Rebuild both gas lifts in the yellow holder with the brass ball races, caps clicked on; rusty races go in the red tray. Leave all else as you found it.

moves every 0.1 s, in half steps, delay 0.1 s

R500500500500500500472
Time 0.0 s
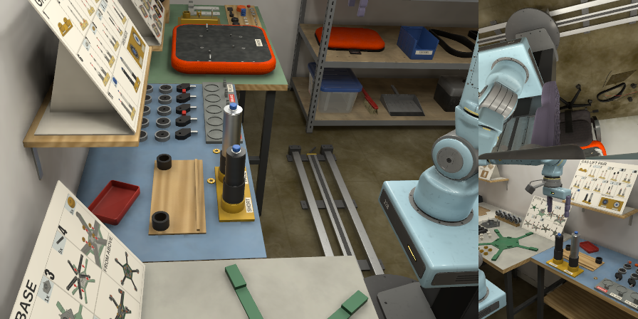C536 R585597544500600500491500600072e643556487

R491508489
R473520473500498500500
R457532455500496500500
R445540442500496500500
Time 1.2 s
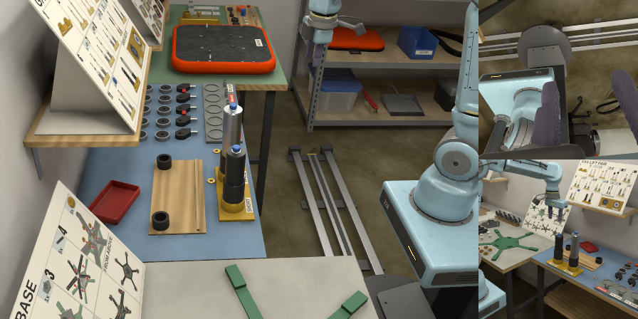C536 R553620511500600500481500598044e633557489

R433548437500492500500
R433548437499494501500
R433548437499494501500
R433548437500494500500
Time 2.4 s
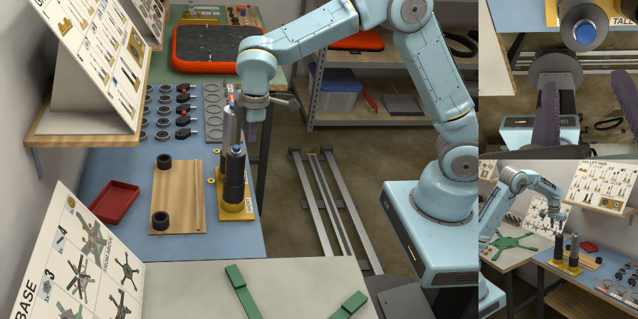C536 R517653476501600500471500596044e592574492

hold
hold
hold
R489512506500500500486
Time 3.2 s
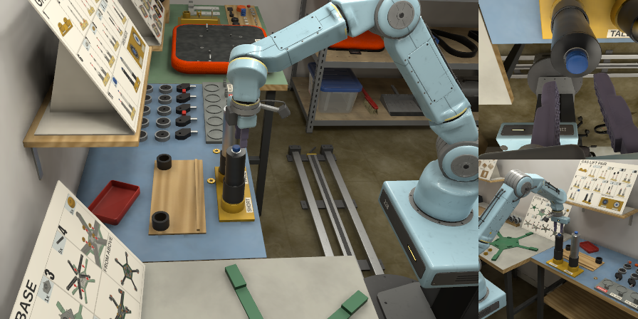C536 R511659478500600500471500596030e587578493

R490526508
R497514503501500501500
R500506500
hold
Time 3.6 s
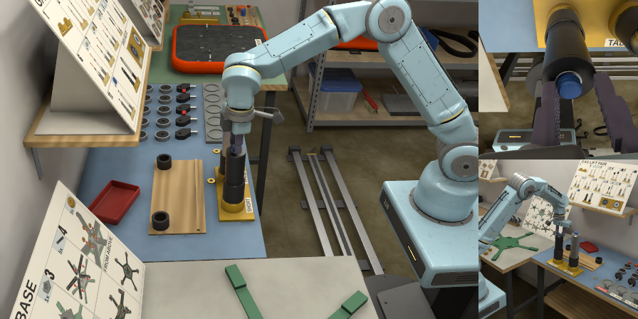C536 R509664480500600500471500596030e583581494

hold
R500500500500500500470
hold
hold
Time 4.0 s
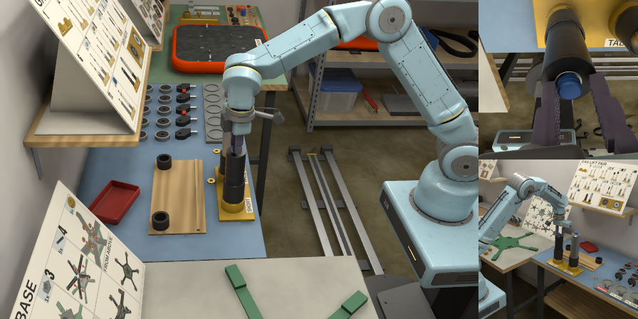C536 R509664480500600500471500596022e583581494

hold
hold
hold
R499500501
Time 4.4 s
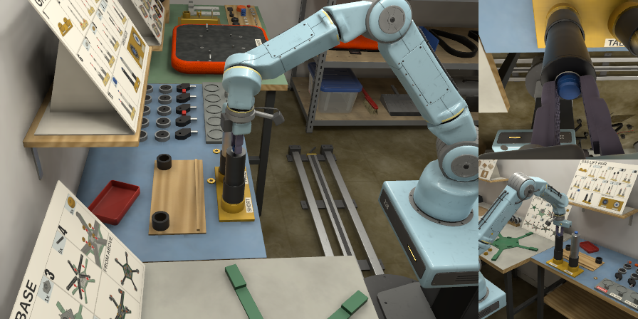C536 R509664480500600500471500596019e583581494

R496500510
R495498520
R494498522
R495496517
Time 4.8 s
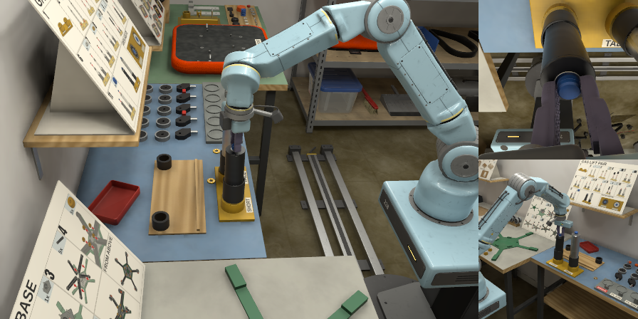C536 R509664482500600499471501596019e583582495

R496488513
R495480512
R496478510
R500486503
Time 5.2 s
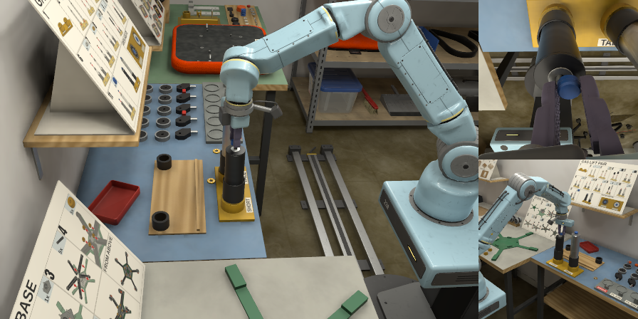C536 R508661484500600500471500596019e583581495

R502490491
R504490484
R506492481
R505496483
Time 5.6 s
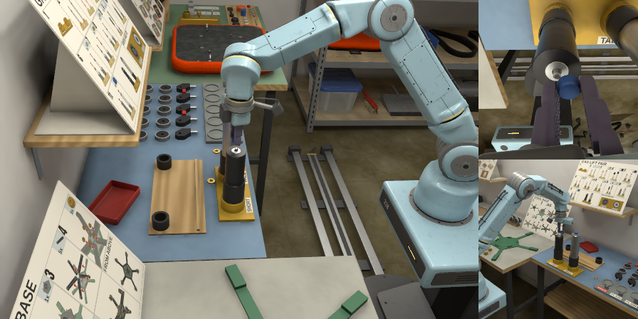C536 R509659482500600500471500596019e584580494

R504500490
hold
R500500500
hold
R499498499
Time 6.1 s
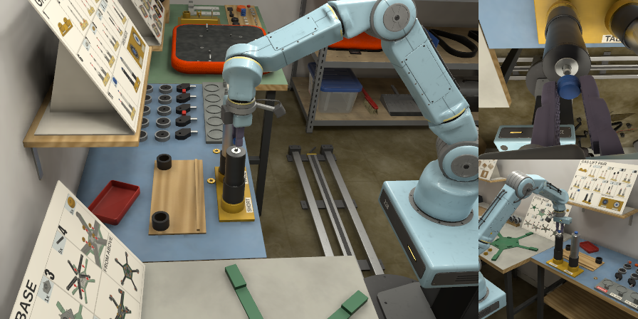C536 R509658480500600500471500596019e585580493

R497488494
R491482486
R477494466500498500500
R465518446
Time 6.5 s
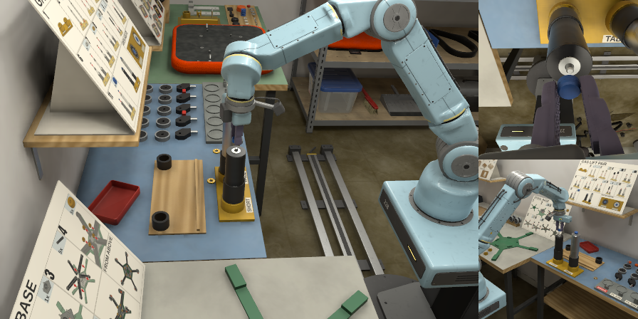C536 R509657479500600500471500596019e585580492

R462546438500498500500
R466566439500496500500
R473580446
R481588453500496500500
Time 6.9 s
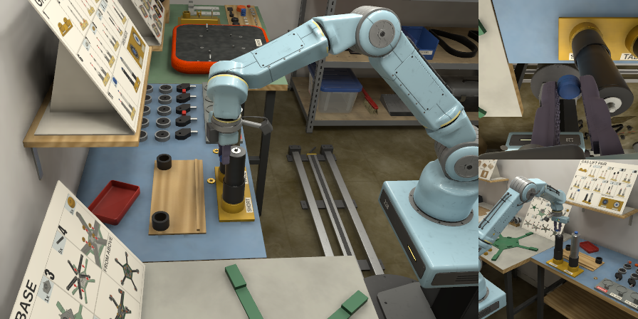C536 R501665466500600500469500595019e575588486

R490592458e463546488
R497594462499496501500
R502594462
R504592463500498500500
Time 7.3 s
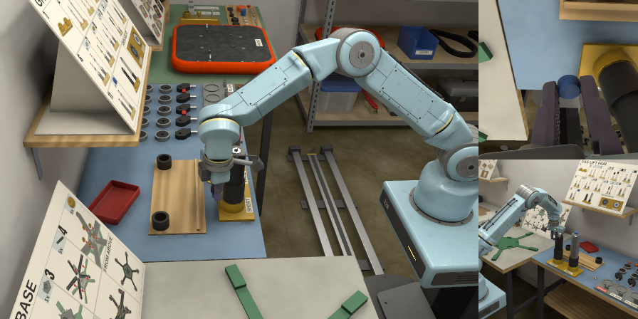C536 R498682457500600500467500594019e566598482

R508594467500498500500
R509590473
R508570483
R504550490
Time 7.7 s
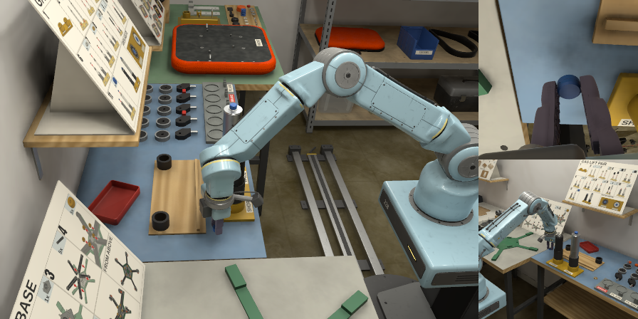C536 R499705449500600500465500594019e560608477

R501524499
R500508500
hold
R500500500
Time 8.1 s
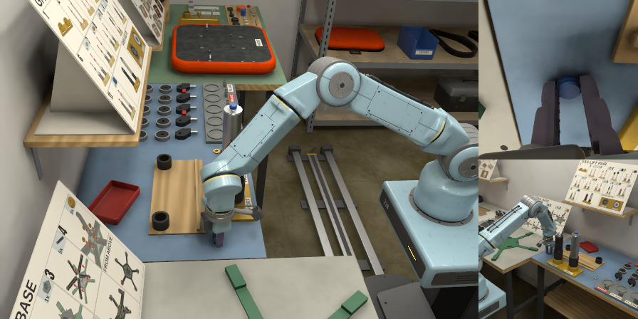C536 R500712448500600500465500594019e558612476

R500500500500500500511
hold
hold
hold
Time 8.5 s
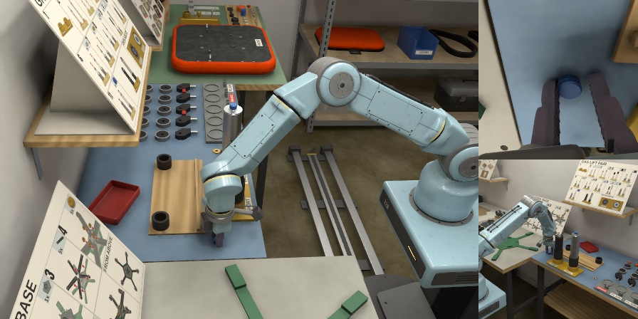C536 R500712448500600500465500594030e558612476

R500496500
R501474499
R501450499
R498428511
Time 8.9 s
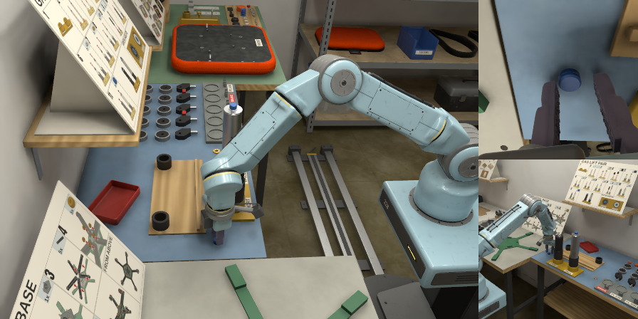C536 R500709447500600500465500594030e559610476

R494418527500502500532
R491412540
R488410543500502500500
R488410546501504499500e524468530
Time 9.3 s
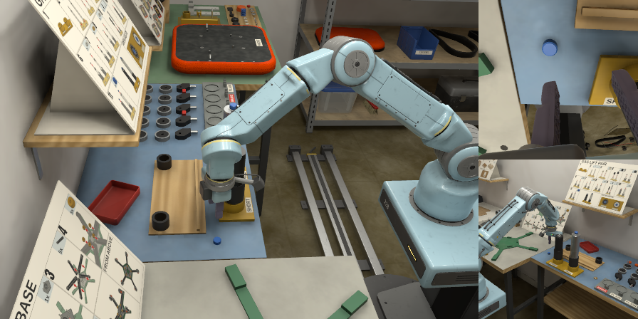C536 R499690454500600500466500594051e565601480

R491408549500504500500e525466529
R497412548500504500500e528464523
R509412546500504500500
R529422545
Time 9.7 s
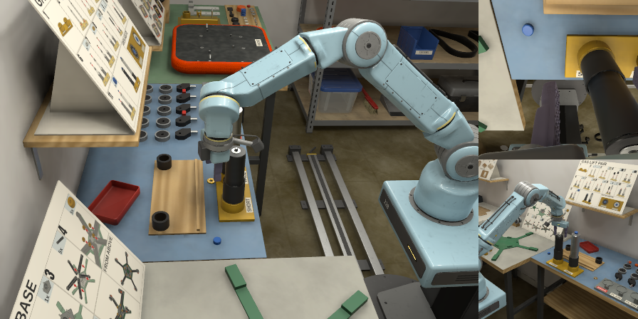C536 R497670464499600500469500595062e571593485

R549438547500502500500
R556468540
R552498532500502497500
R532532518
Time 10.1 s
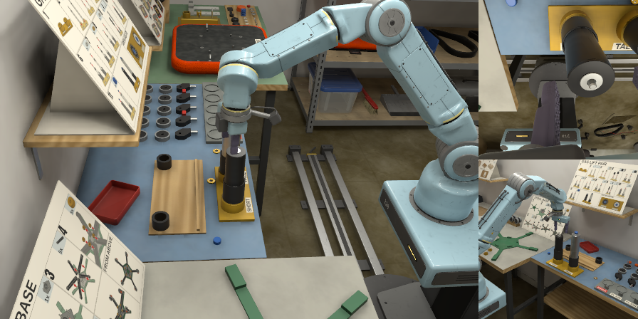C536 R508660474499600500470500596062e582582491

R510554509
R499556504
R497546503
R500526503
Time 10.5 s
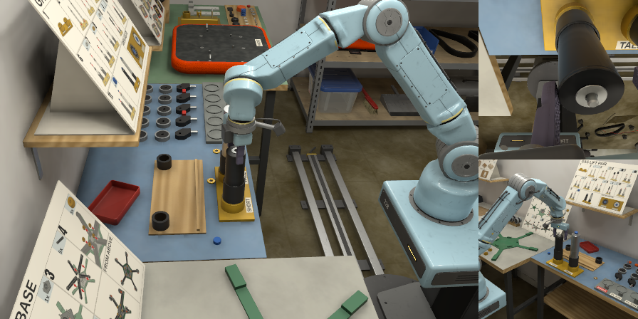C536 R510670476500600500471500596062e582582493

hold
R500502500
hold
R500500500
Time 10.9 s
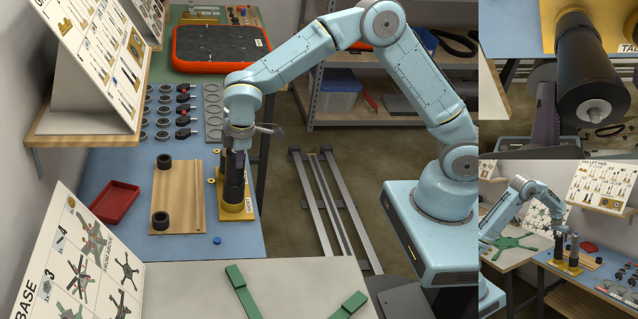C536 R510672476500600500471500596062e580583493

hold
R500500500500500500460
R500500500500500500460
R500500500500500500460
R500500500500500500460
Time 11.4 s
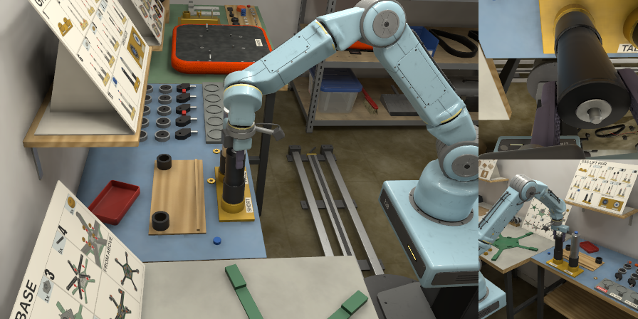C536 R510672476500600500471500596049e580583493

R500500500500500500490
R500500500500500500490
R500492500500500500490
R500480500
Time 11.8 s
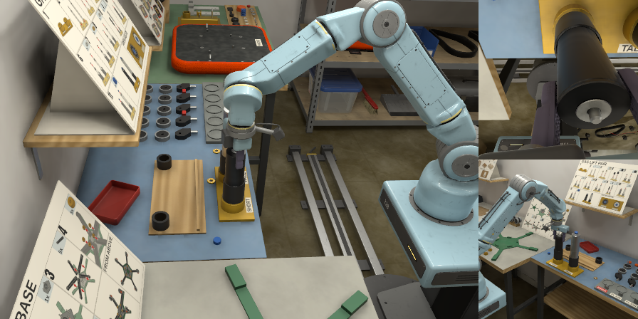C536 R510672476500600500471500596049e580583493

R500460500
R500438500
R500416500
R500402500
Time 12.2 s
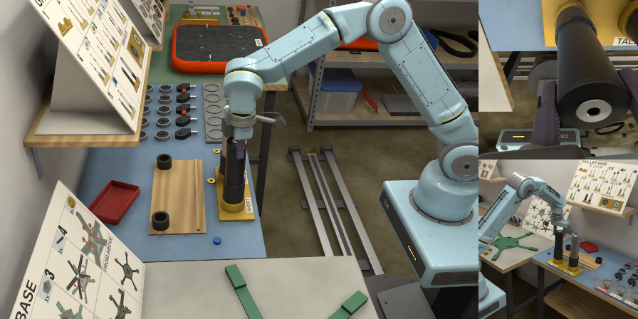C536 R510662476501600500471500596049e583581492

R500396500
R497394500
R499402499
R501418499e513492498
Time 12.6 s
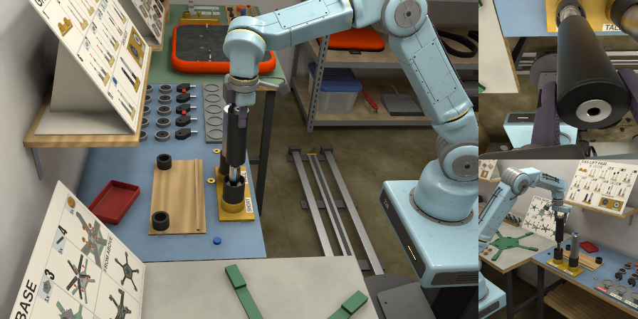C536 R510643476501600500471500596049e589576490

R500444500
R499474501
hold
hold
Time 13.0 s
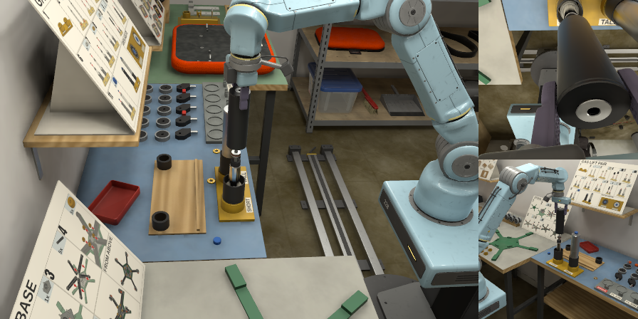C536 R510630476501600500471500596049e590575490

hold
R501488482501500501500
R504480460
R513494439
R517520428
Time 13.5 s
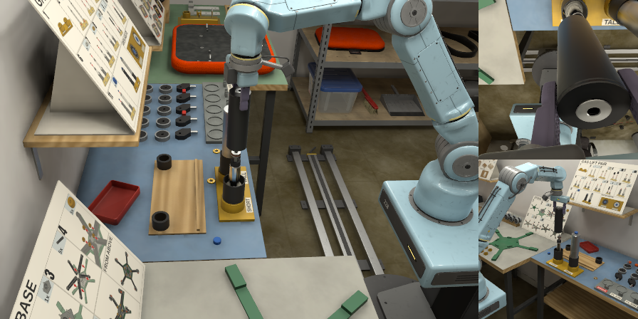C536 R510629472500600500471500596049e590575488

R518552430
R518576438
R515588451
R509594460
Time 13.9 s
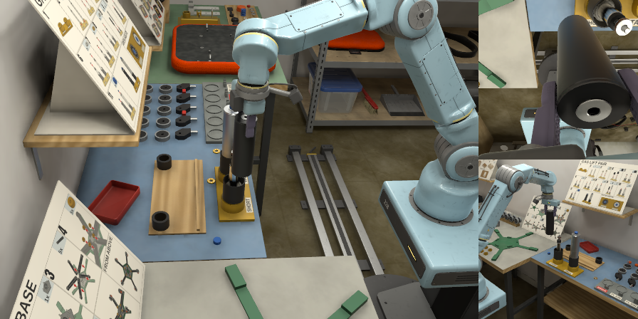C536 R514639457500600500471500596049e590574483

R504598466
R500598473
R497598476
R496594483e457538496
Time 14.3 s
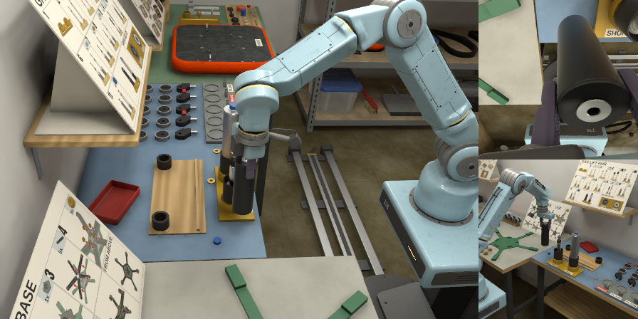C536 R515662449500600500471500596049e584579480

R498580490
R498558496
R501538499
R500528500
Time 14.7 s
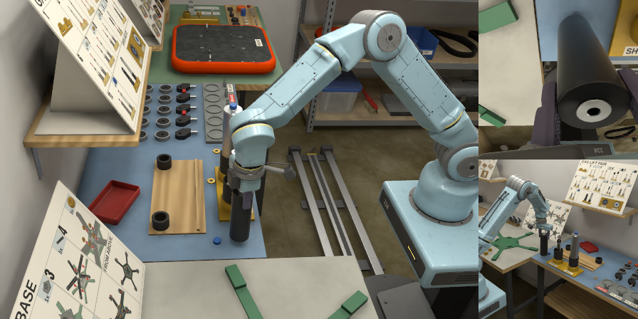C536 R515679446500600500471500596049e576586479

R499512501
hold
hold
R501502501500500500513
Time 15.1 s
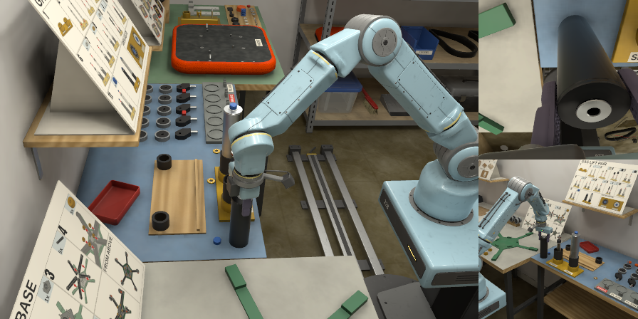C536 R514683446500600500471500596049e575588478

hold
hold
hold
R500500500
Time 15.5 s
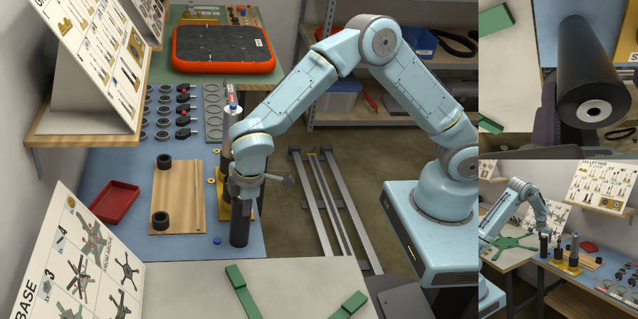C536 R515684446500600500471500596062e575588478

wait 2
R501498496
R501486493
R501464496
R500440503
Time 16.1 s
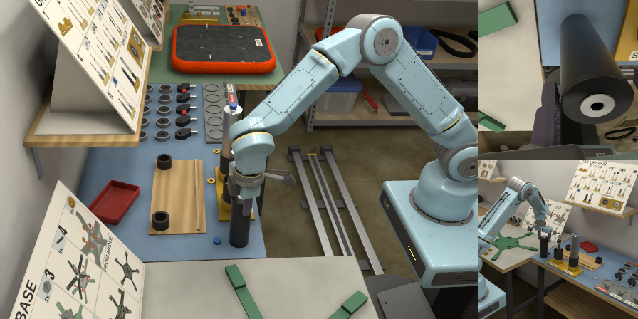C536 R515681445500600500471500596062e575588478

R499422507
R497422524
R492430550
R486442571500500500471
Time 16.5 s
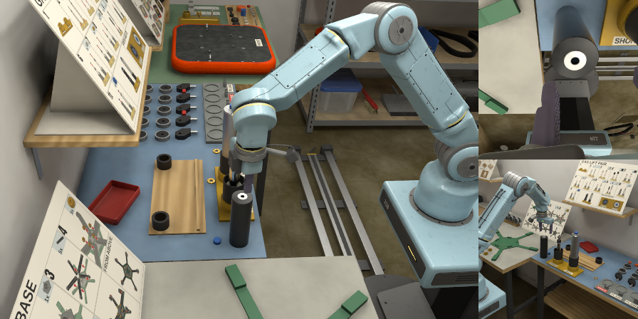C536 R514665449500600500471500596062e581582479

R484454583
R484472588
R484488591
R487506580
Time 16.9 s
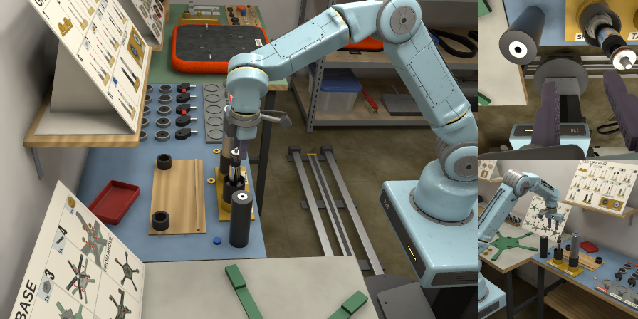C536 R511657468500600500471500596033e585579487

R493528556
R496540534
R498542517
R499532504
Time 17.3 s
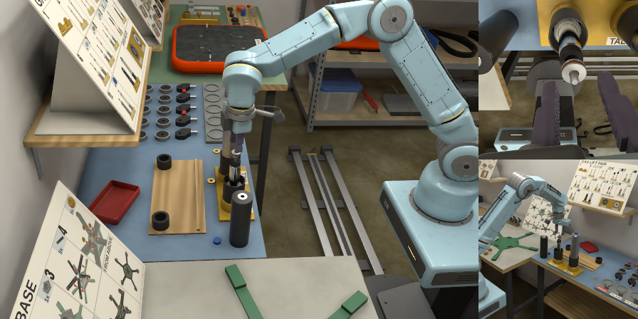C536 R509663479500600500471500596033e584581493

R500516500
hold
hold
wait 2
R500500500500500500488
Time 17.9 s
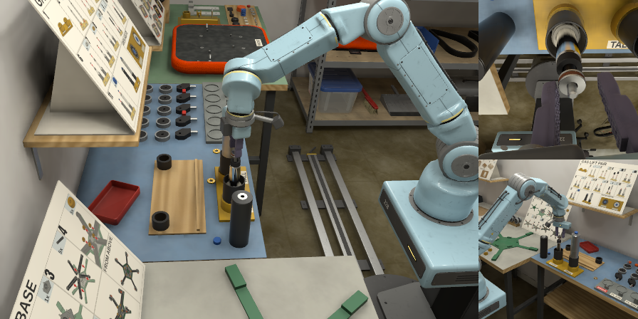C536 R509666479500600500471500596033e582582494

hold
hold
hold
R500492500500500500496
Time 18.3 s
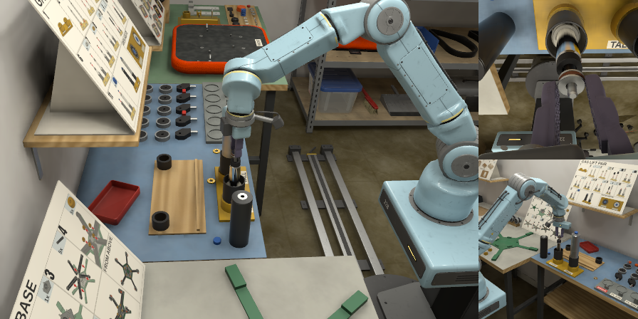C536 R509666479500600500471500596023e582582494

R500480500
R500472500e509494505
R500472500
R500480500
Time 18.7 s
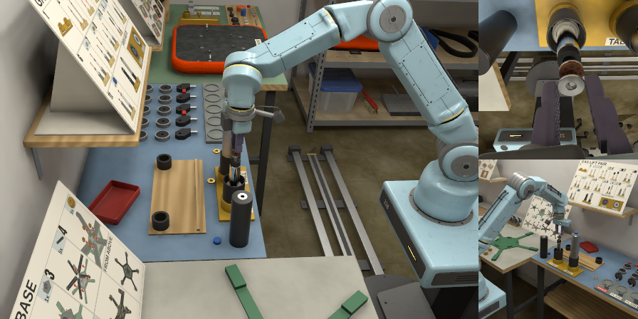C536 R509662479500600500471500596023e584581494

hold
R500498500
hold
hold
R497484519
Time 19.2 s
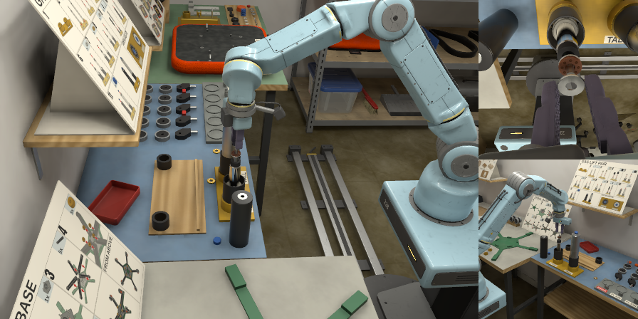C536 R509660479500600500471500596023e584580494

R492466539
R488448557
R488440567
R488442578
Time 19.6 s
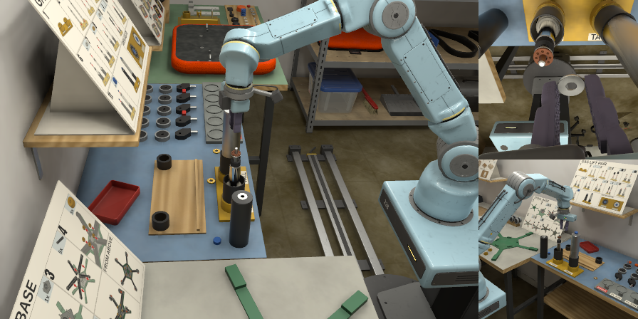C536 R507651488500600500471500596023e586580496

R491454584
R497482578
R503506565
R502524537
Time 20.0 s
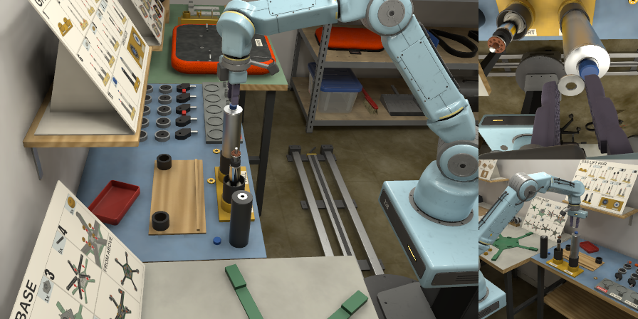C536 R506644506500600500471500596023e587580502

R501530514
R500522503
hold
hold
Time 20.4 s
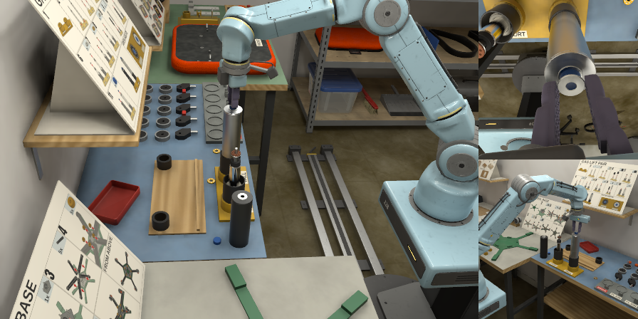C536 R506649509500600500471500596023e586581505

hold
R500500497500500500510
hold
R500500500
hold
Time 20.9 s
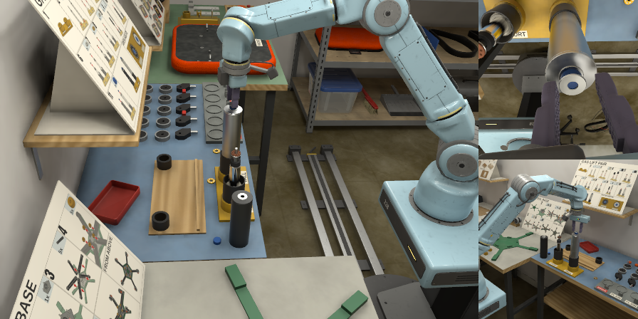C536 R506649509500600500471500596033e586581505

R501488499
R501468496
R505462480
R508474459
